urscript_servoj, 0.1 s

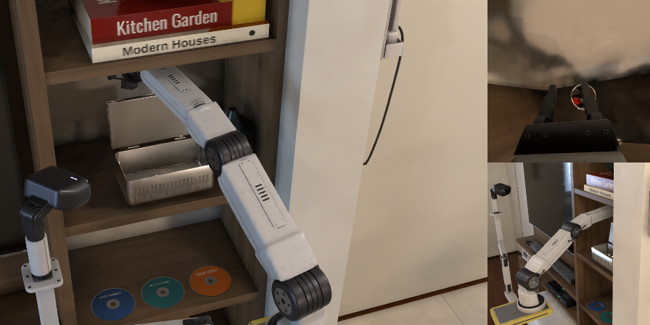R joints -14 53 35 0 40 -158, 850 180 210, 76 18 -62, -1 -95 -30, 38. Camera -862 529 1278, 73 -30 -61, -35 -94 4
servoj([-0.2388, 0.9295, 0.6067, -0.0035, 0.7037, -2.7495])
rq_move(113)

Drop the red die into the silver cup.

servoj([-0.2368, 0.8482, 0.7502, 0.0030, 0.5270, -2.6395])
